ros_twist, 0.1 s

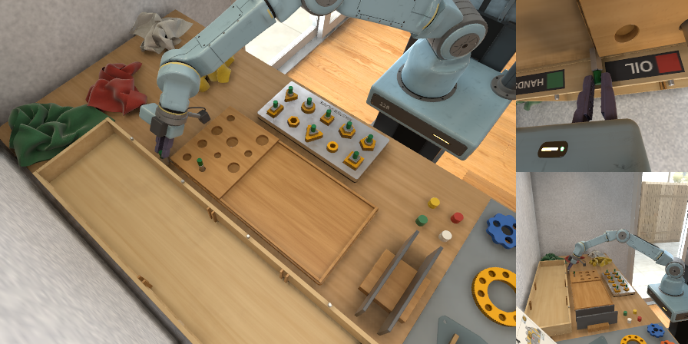R 750 -327 54, 53 3 -84, -7 100 -1, 11. Base. Camera 918 157 737, -35 -36 -87, -68 73 -3

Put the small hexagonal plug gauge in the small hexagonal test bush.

twist: {linear: {x: 0.001, y: -0.001, z: 0.022}, angular: {x: 0.00, y: 0.00, z: 0.00}}
gripper: {position: 0.000}
cmd_vel: {linear: {x: 0.000, y: 0.000}, angular: {z: 0.00}}
